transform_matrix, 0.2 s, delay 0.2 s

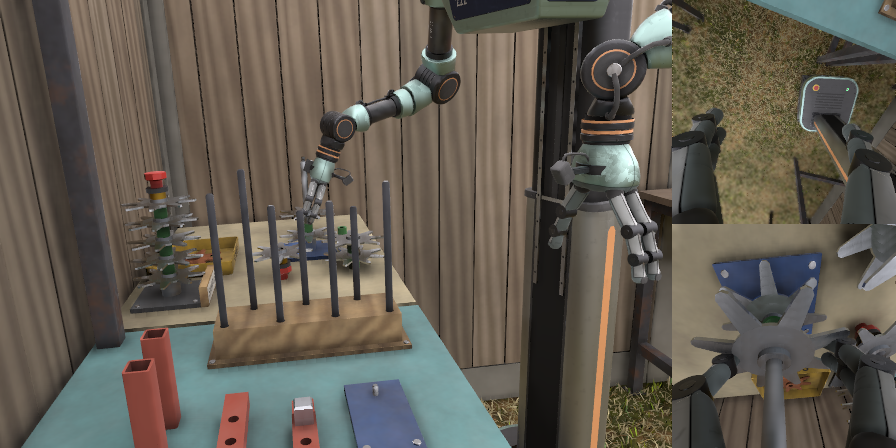R 374 -394 109, 39 -7 -92, 28 96 4, 85, tips 0 -55 146, 12 45 147, -12 50 146. L 203 363 188, 0 0 -100, 0 -100 0, 126, tips 0 75 145, 12 -74 147, -12 -74 147. Base. Camera 755 866 422, -33 -91 -25, -93 36 -5
right matrix: -0.880 0.277 0.386 0.374 0.271 0.960 -0.073 -0.394 -0.391 0.041 -0.920 0.109; gripper: 0.085; thumb: 0.000 -0.055 0.146; index: 0.012 0.045 0.147; middle: -0.012 0.050 0.146
left matrix: 1.000 0.002 -0.001 0.203 0.002 -1.000 -0.004 0.363 -0.001 0.004 -1.000 0.188; gripper: 0.126; thumb: 0.000 0.075 0.145; index: 0.012 -0.074 0.147; middle: -0.012 -0.074 0.147
base: 0.000 0.000 0.000

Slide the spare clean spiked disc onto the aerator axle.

right matrix: -0.885 0.260 0.387 0.373 0.255 0.965 -0.066 -0.393 -0.390 0.040 -0.920 0.091; gripper: 0.070; thumb: 0.000 -0.026 0.144; index: 0.012 0.027 0.146; middle: -0.012 0.024 0.144
